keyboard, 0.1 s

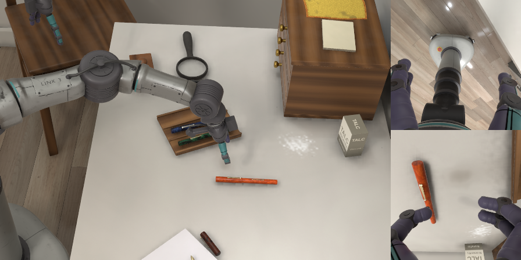R 99 1104 956, 30 96 0, -9 3 100, 42, tips 0 -28 85, 8 25 85, -8 25 85. L -311 938 1166, 0 100 0, 68 0 -73, 83, tips 0 50 96, 8 -49 97, -8 -49 97. Camera 1156, 2 73 68, 100 -3 0

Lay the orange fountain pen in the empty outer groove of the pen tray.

R> d9 f7 s15 i1 e2 l2 x14 thumb 0 3 0 index 0 2 0 middle 0 2 0
